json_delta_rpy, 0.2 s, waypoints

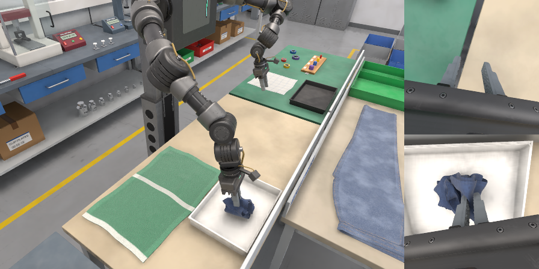R 638 -488 937, 29 -2 -96, 17 -98 7, 9. L 407 287 975, 34 3 -94, 9 -100 0, 40. Base. Camera 848 -1076 1692, -42 67 -61, 84 55 3

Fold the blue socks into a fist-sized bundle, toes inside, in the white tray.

{"right": {"position": {"x": -1.5, "y": 29.0, "z": 10.5}, "rotation": {"roll": -0.7, "pitch": 0.0, "yaw": 0.0}, "grip": 0.05}, "left": {"position": {"x": -0.7, "y": 0.8, "z": -0.4}, "rotation": {"roll": -0.1, "pitch": 0.1, "yaw": -0.5}}}
